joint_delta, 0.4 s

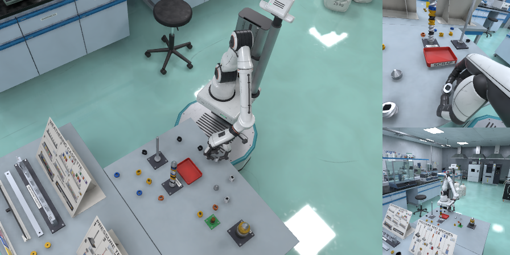R joints -49 9 133 -78 54 145, 484 255 19, 31 24 -92, 60 -80 0, 11, tips 24 42 154, 25 89 156, 9 62 97, -14 57 87, -30 57 79. Torso joints 374. Base. Camera 1403 615 1805, -47 -28 -84, -61 79 8

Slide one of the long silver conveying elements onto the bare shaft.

R564423463566573353489t500508498i501492497m500501494r500502494l500502495
